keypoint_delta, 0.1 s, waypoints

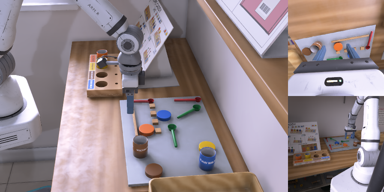R -36 669 974, -1 100 1, -2 -1 100, 69. Camera 1626, 1 55 83, 100 -1 0

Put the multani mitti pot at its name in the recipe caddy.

R508500472504499497494500497
